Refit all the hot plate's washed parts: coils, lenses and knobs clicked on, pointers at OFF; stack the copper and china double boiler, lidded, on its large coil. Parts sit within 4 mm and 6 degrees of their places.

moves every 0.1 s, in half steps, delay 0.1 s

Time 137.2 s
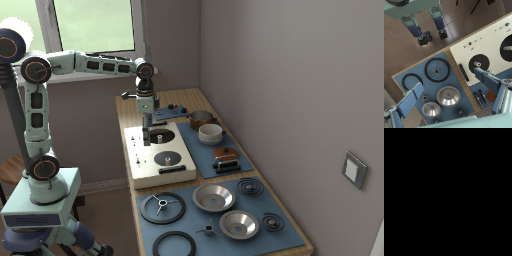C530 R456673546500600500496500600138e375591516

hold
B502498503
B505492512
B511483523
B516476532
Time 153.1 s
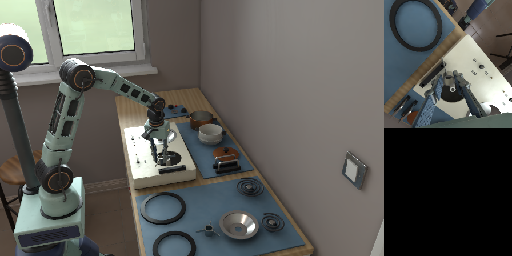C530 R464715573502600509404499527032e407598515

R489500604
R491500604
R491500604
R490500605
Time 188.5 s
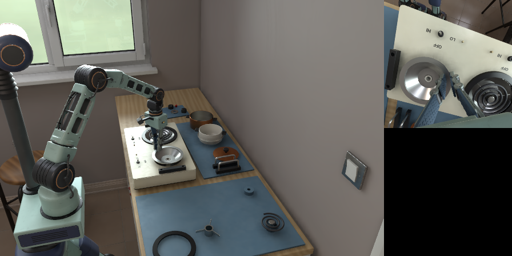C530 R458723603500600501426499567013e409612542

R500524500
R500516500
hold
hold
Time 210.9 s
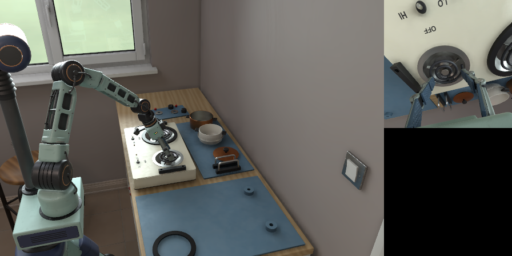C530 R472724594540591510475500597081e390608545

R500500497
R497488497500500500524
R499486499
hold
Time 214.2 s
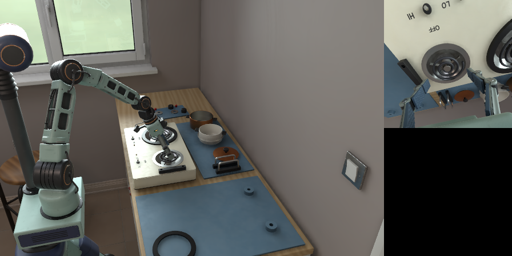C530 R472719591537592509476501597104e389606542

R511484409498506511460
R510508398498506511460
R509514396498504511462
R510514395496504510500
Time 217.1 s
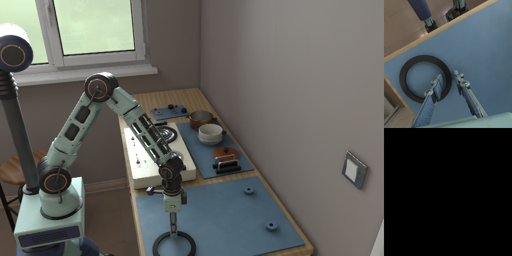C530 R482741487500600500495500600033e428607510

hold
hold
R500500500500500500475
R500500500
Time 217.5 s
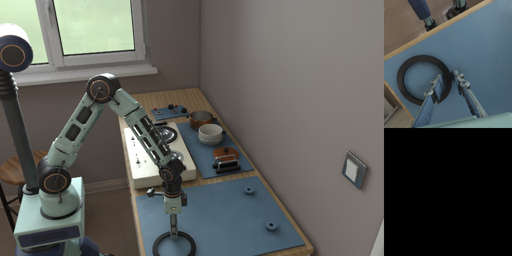C530 R483742487500600500495500600033e429607510

hold
hold
hold
hold
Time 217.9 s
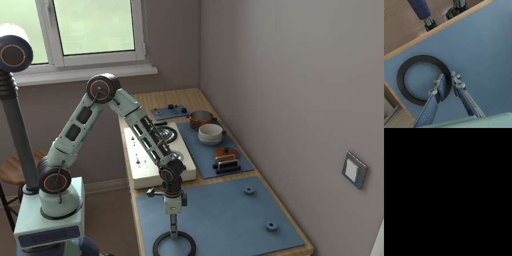C530 R483742487500600500495500600018e429607510

hold
hold
R500480500500496500500e488492508
R499458504500492500500
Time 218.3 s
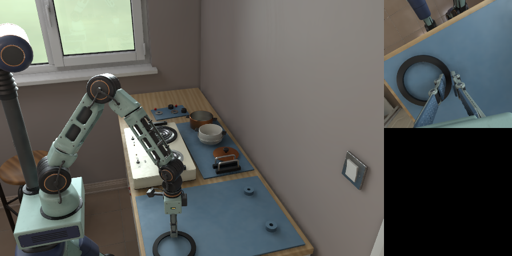C530 R483742487500600500494500600017e429607510

R495440523500484500500
R490432543499476501500
R483446569499472501500
R478466589500472500500
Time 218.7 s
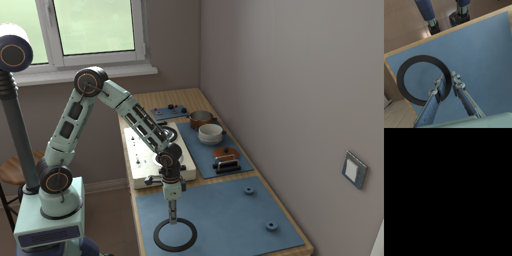C530 R481729494500600500480500598017e419602511

R476480600500472500500
R476484600500474500500
R474486602501476501500
R474486602501476501500
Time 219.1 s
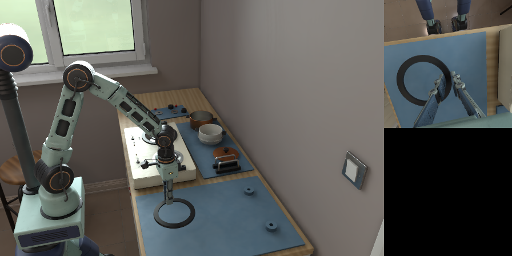C530 R476724515500600500460500592017e409598513

R476486600501474501500
R476486600501474501500
R476486600500474500500
R474488602500474500500
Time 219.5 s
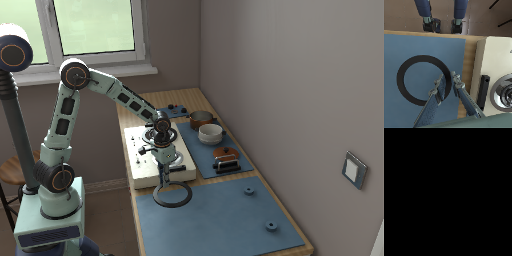C530 R470721537500600500444500583017e405597516

R476486603503474500500e487506529
R477486599503476500500
R474486599501476501500
R474486602500474500500
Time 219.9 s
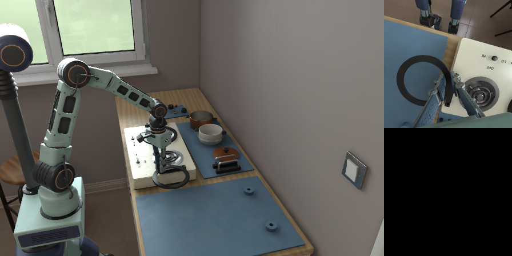C530 R464718559500600500429500570017e402599523

R474486602500474500500
R476488600501474501500
R477488599503474500500
R477494596503474500500
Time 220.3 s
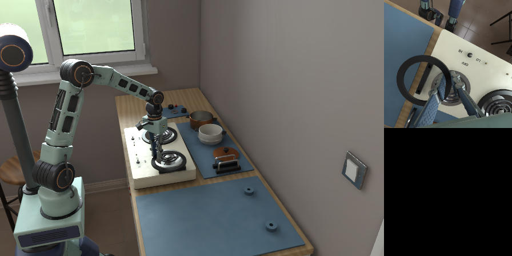C530 R458715584499600500415500553017e402603532

R478518583500472500500
R484544561500472500500
R493550534503480500500e507524534
R498540511503490500500
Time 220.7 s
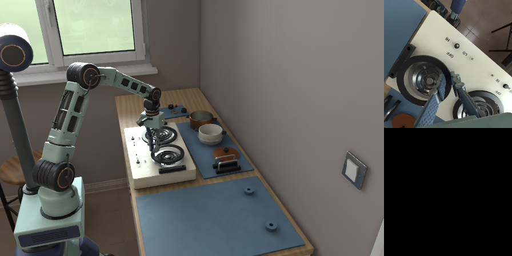C530 R455721597499600499407500536017e404608540

R500524500
hold
hold
hold
R499506499
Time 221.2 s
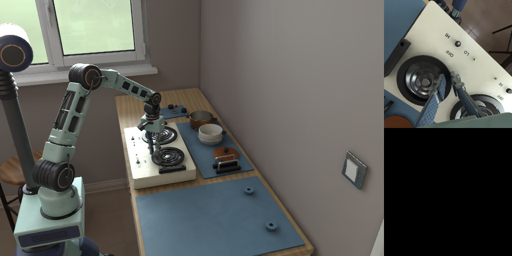C530 R455725598499600500406499534017e405610543

R499512499
R500510500
hold
hold
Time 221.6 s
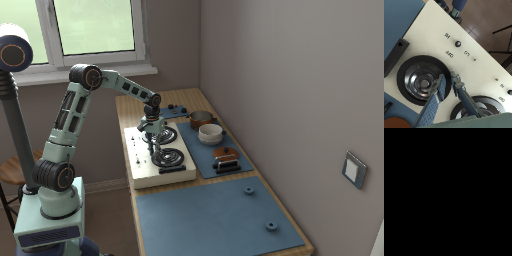C530 R455726598499600500406499534017e405610543

R500502500500500500510
R499500499500500500508
hold
R500500500
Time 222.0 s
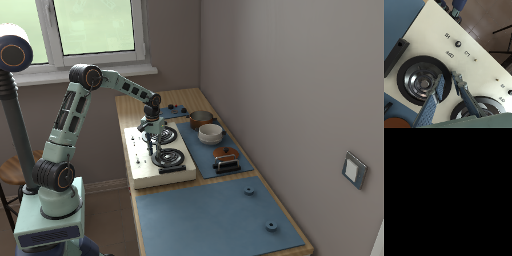C530 R455726598499600500406499534026e405610543

R500490500
R500470500
R500456500
R500454500
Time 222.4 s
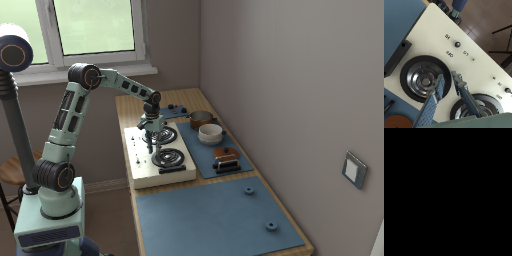C530 R455722598499600500406499534026e404609542

R501466501
R500484500
hold
hold
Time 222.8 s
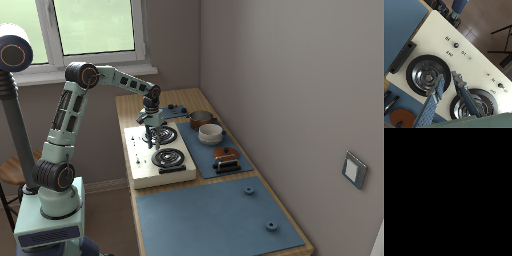C530 R455716598499600500406499534026e403607539

hold
B500501500
B500503500
B500505500
B500508500
B500511500
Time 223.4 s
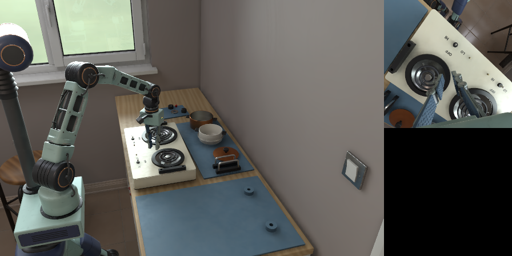C530 R454716599499600500406499534026e403607541

B500513500
B500515500
B500518499
B500521499
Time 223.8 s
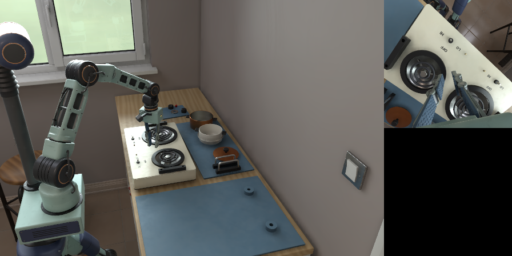C530 R453716604499600500406499534026e401607546

R501502501 B499523500
B499525500
B500527500
B500529500
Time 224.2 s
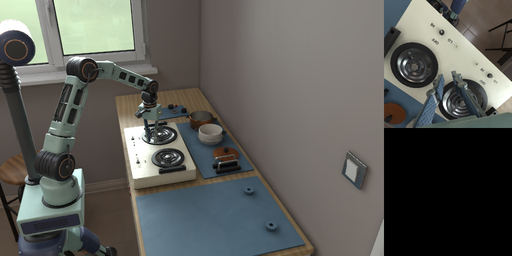C530 R451717614499600500406499534026e399607556

B500531500
B500532499
B500533499
B500535500
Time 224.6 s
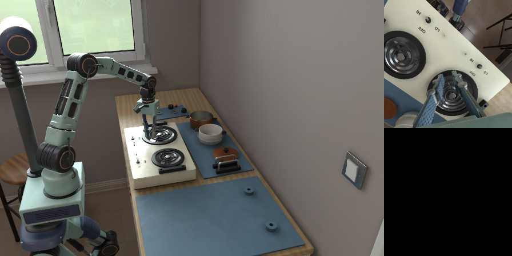C530 R447717626499600500406499534026e396607568

B500536500
B499538500
B499538500
B500539500
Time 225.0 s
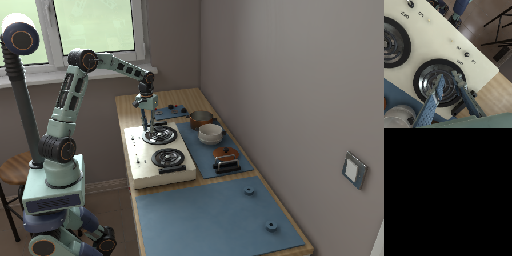C530 R444717642499600500406499534026e392607584

B500539499
B500540499
B500540499
B500540500
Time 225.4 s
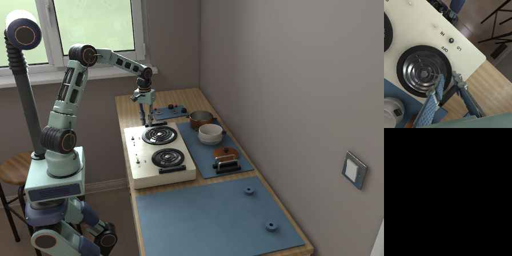C530 R439717658499600500406499535026e387607600

B499539500
B499538500
B500538500
B500538499
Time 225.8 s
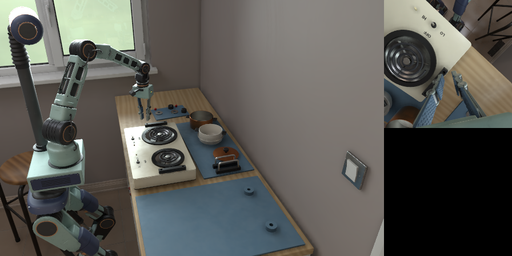C530 R435717675499600500406499535026e383607617

B500537499
B500535500
B500533500
B500532500
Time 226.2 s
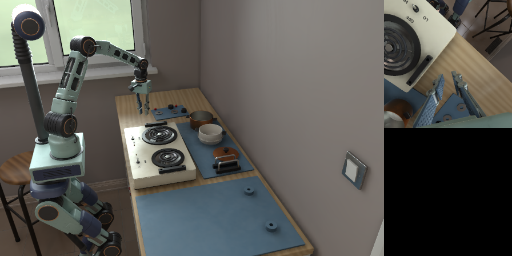C530 R431717691499600500406499535026e379607633

B500530500
B500529500
B499527499
B499525499
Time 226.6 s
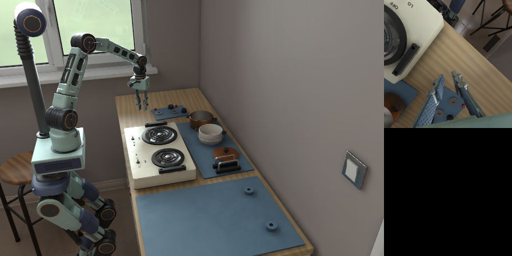C530 R428717704499600500406499535026e376607646

B500523500
B500521500
R500500500 B500518500
B500515500
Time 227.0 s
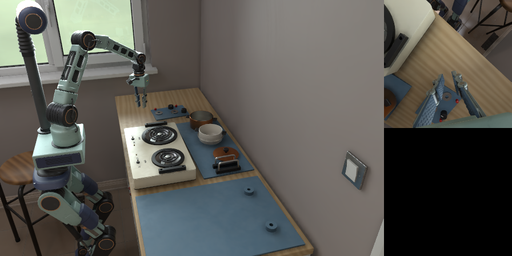C530 R425717714499600500406499535026e373607656

B500513500
B500510500
B500508500
B500505500
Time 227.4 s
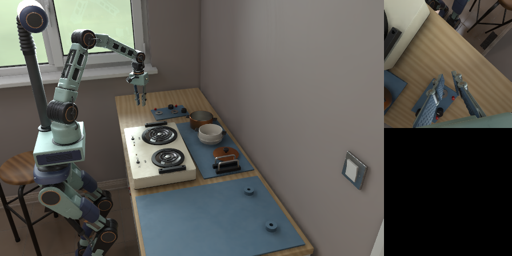C530 R424717719499600500406499535026e372607661

hold
hold
hold
hold
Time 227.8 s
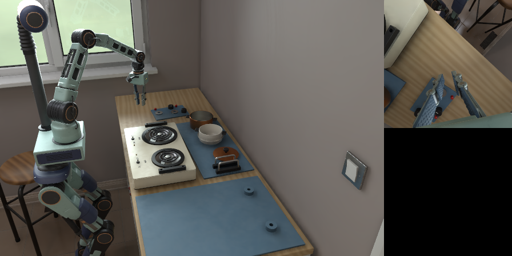C530 R424717720499600500406499535026e371607663

R502482504500500500503
R506470511500498500500
R521490536500496500500
R535522562500496500500
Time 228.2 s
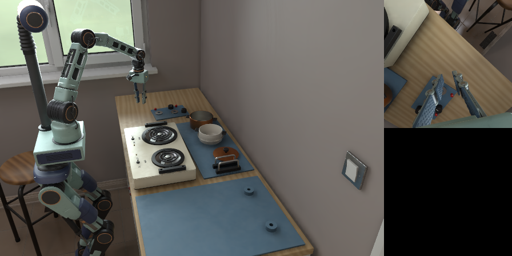C530 R425712722499600500406499534029e373609664

R543540578500496500500
R543542580500496500500
R544544582501496499500
R544548582501494499500
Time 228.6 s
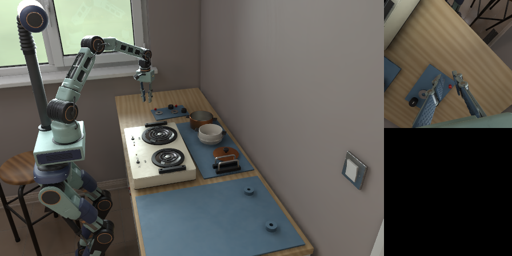C530 R433719737499600499405499531029e380620675

R540554569
R532560554501496499500
R517554532
R505540513
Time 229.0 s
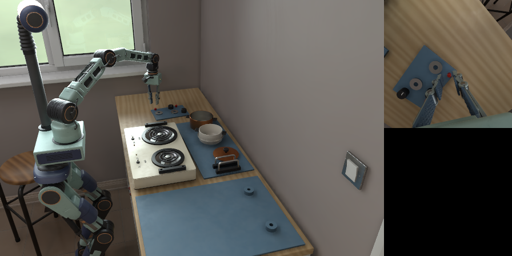C530 R441731752499600499404499528029e389641686

R500520503
hold
R500500500
hold
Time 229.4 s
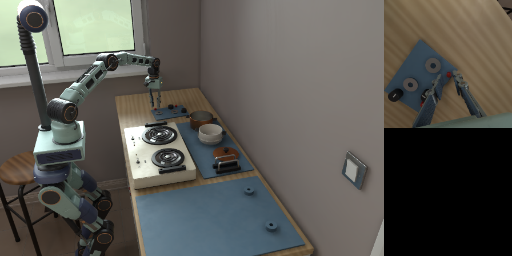C530 R442737754500600500404500528029e390644687

R500502500
R499510501501498499500
R496520504
R497522503
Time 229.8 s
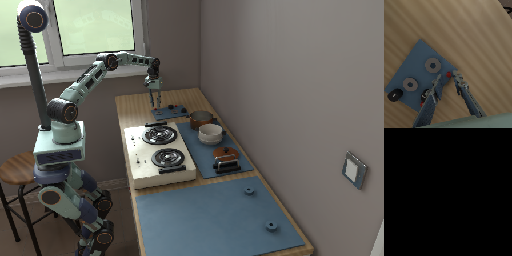C530 R442737754500600500404500527029e390644687

R499520501
R501512501
hold
hold
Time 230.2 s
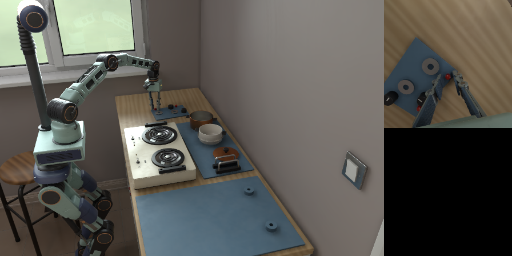C530 R441741754500600500404500527029e390646688

R500500500500500500478
hold
hold
hold
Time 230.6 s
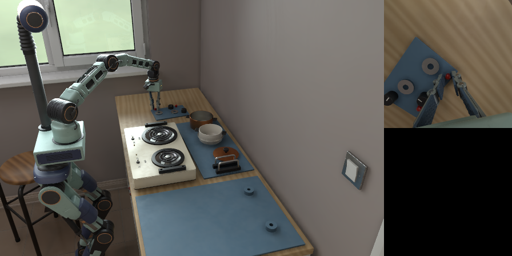C530 R441741754500600500404500527017e390646688

hold
hold
hold
hold
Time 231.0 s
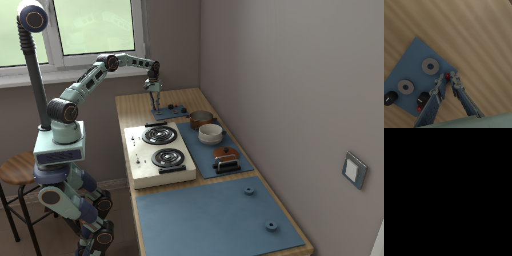C530 R441742754500600500404500527014e390646688

R499480499
R500456494
R499432480
R498422460
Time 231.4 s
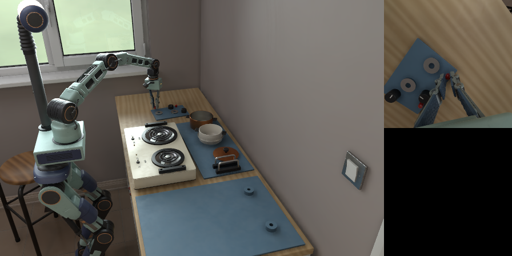C530 R441737754500600501404500527014e389643687

R496432434e477420460
R494454410499500501500e474416451
R493476398
R493486393
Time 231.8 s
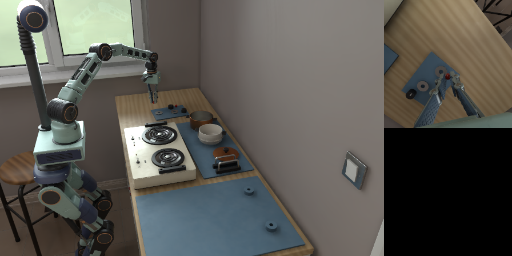C530 R440723740500600501404500527014e385626678

R493492393
R491492391
R493494393
R494492391
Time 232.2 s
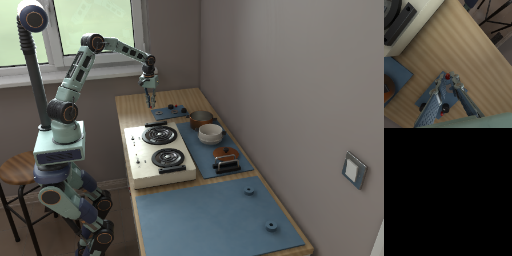C530 R439721717500600501404500527014e380611664

R491492391
R492492394
R494492391
R494492391
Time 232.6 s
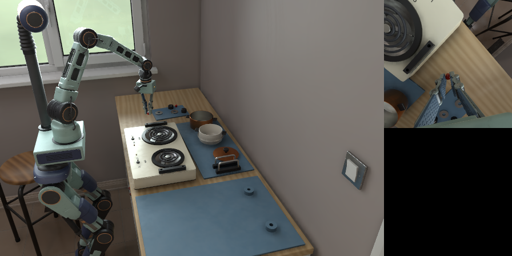C530 R437719693500600501404500527014e376602650

R493492393
R492492394
R493492393
R494492391
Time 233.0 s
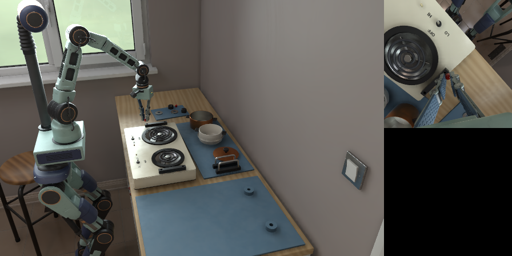C530 R436718669500600501404500527014e372596637

R494494394
R491494391
R492492394
R493492393
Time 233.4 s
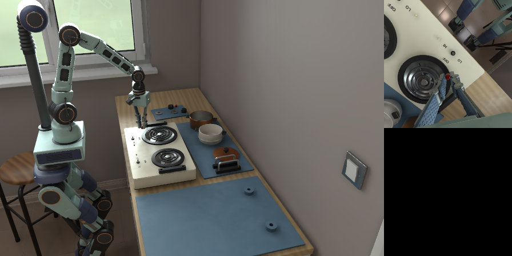C530 R434716645500600501404500527014e367593627

R494492391
R493492393
R493492390
R493496393
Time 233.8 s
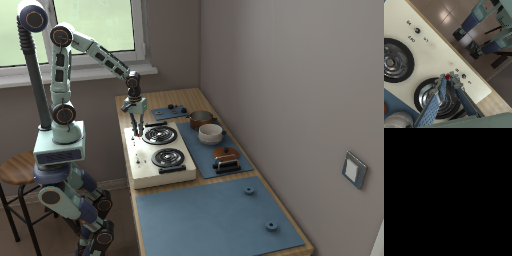C530 R433714622500600501404500527014e363592620

R493514407
R495534422
R498544452e539510514
R499540483
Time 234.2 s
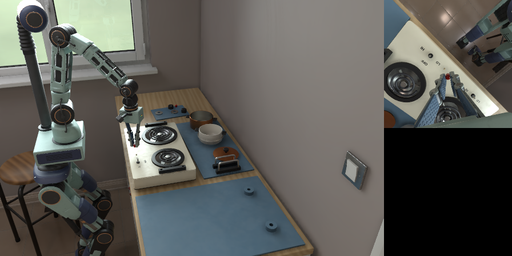C530 R431717601500600501404500527014e366592618

R500524500
hold
hold
hold
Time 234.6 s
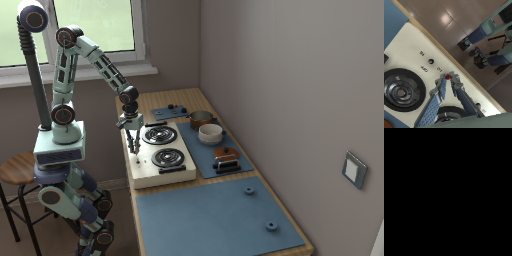C530 R431723599500600500404500527014e370594620

R506482503
R510468504
R507492504
R504526501
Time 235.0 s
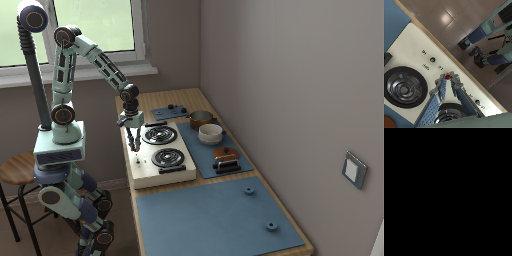C530 R432719599500600500404500527014e368593619

R503526500
R500508500
hold
R500500500
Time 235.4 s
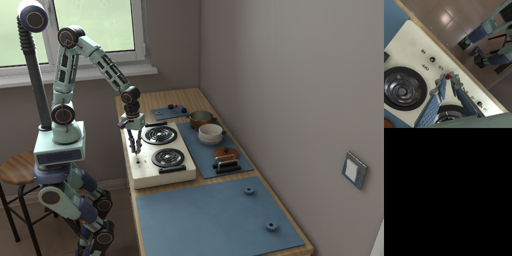C530 R433723600500600501404500527014e372594620

R500502500
R500506500
R500512500
R501520501
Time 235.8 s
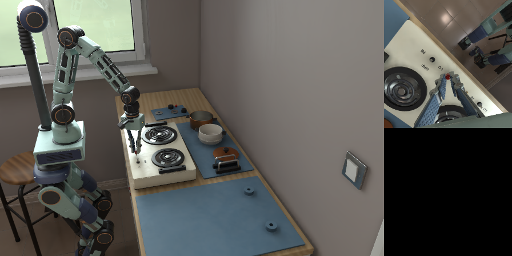C530 R433723600500600501404500527014e372594620

R500522500
R500524500
R500528500
R500530500500500500500
